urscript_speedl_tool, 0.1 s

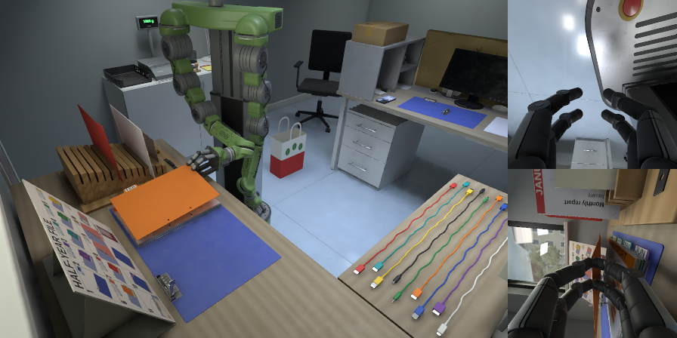R -224 637 978, -76 -5 -65, -11 99 5, 0, tips 18 -5 146, 18 6 145, -18 6 145, -18 -5 145. L 34 1172 1344, 26 94 24, -71 2 70, 29, tips 18 23 146, 18 -22 147, -18 -22 147, -18 22 147. Base. Camera 1576, 1 55 84, 100 -1 0

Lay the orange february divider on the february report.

speedl(in_tool([-0.006, 0.032, -0.005, 0.16, -0.02, -0.05]), a=5) # right
rq_move(255) # right
set_thumb([0.000, 0.000, 0.000]) # right
set_index([0.000, 0.000, 0.000]) # right
set_middle([0.000, 0.000, 0.000]) # right
set_ring([0.000, 0.000, 0.000]) # right
speedl(in_tool([0.000, 0.000, 0.000, 0.00, 0.00, 0.00]), a=5) # left
rq_move(196) # left
set_thumb([0.000, 0.000, 0.000]) # left
set_index([0.000, 0.000, 0.000]) # left
set_middle([0.000, 0.000, 0.000]) # left
set_ring([0.000, 0.000, 0.000]) # left
set_base([0.000, 0.000, 0.00])
